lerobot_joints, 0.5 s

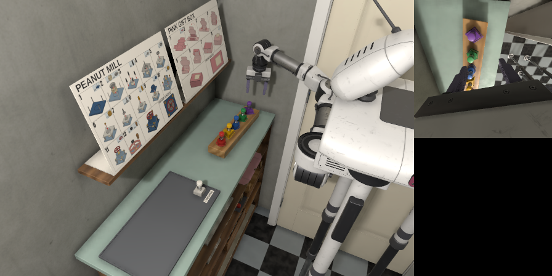R joints 91 106 -86 72 -77 97 -124, 601 -488 211, 2 -1 -100, -96 -28 -1, 69. Torso joints 614. Base. Camera 233 817 1015, 34 -69 -64, -90 -44 1
{"j1.pos": 91.1, "j2.pos": 105.5, "j3.pos": -85.9, "j4.pos": 72.1, "j5.pos": -76.6, "j6.pos": 97.3, "j7.pos": -123.9, "grip.pos": 63, "t1.pos": 613.7, "forward.pos": 0.0, "left.pos": 0.0, "turn_left.pos": 0.0}

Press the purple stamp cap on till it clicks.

{"j1.pos": 91.1, "j2.pos": 105.5, "j3.pos": -85.9, "j4.pos": 72.2, "j5.pos": -76.6, "j6.pos": 97.3, "j7.pos": -123.9, "grip.pos": 99, "t1.pos": 613.7, "forward.pos": 0.0, "left.pos": -0.1, "turn_left.pos": 0.0}
